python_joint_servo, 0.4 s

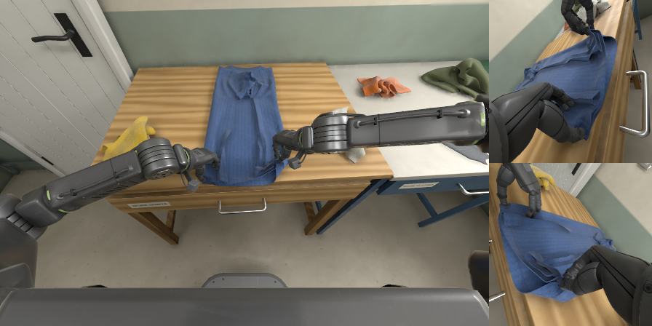R joints 105 49 -121 126 48 -43 64, 464 -103 194, 3 2 -100, 83 56 4, 0, tips 13 30 105, 18 41 105, 7 43 105, -11 39 103, -23 40 92. L joints 44 52 -61 130 41 -66 36, 433 106 155, 3 -2 -100, -81 59 -4, 41, tips 12 -12 105, 18 -66 106, 4 -66 106, -11 -66 102, -23 -68 91. Torso joints 660. Base. Head 0 54. Camera 126 0 639, 58 0 -82, 0 -100 0
right.servo_j([1.825, 0.852, -2.120, 2.202, 0.833, -0.753, 1.119])
right.gripper.move(0.000)
right.move_thumb(0.013, 0.030, 0.105)
right.move_index(0.018, 0.041, 0.105)
right.move_middle(0.007, 0.043, 0.105)
right.move_ring(-0.011, 0.039, 0.103)
right.move_little(-0.023, 0.040, 0.092)
left.servo_j([0.764, 0.910, -1.073, 2.266, 0.716, -1.152, 0.622])
left.gripper.move(0.041)
left.move_thumb(0.012, -0.012, 0.105)
left.move_index(0.018, -0.066, 0.106)
left.move_middle(0.004, -0.066, 0.106)
left.move_ring(-0.011, -0.066, 0.102)
left.move_little(-0.023, -0.068, 0.091)
torso.move(0.660)
base.move(0.000, 0.000, 0.000)
head.move(-0.001, 0.951)

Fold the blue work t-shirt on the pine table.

right.servo_j([1.825, 0.850, -2.121, 2.199, 0.836, -0.752, 1.117])
right.gripper.move(0.001)
right.move_thumb(0.017, 0.067, 0.085)
right.move_index(0.015, 0.022, 0.095)
right.move_middle(0.004, 0.033, 0.100)
right.move_ring(-0.011, 0.039, 0.102)
left.servo_j([0.756, 0.908, -1.077, 2.257, 0.707, -1.143, 0.619])
left.gripper.move(0.039)
left.move_thumb(0.013, -0.014, 0.105)
left.move_index(0.018, -0.064, 0.105)
left.move_middle(0.004, -0.064, 0.105)
left.move_ring(-0.011, -0.065, 0.102)
left.move_little(-0.023, -0.066, 0.091)
head.move(0.001, 0.951)
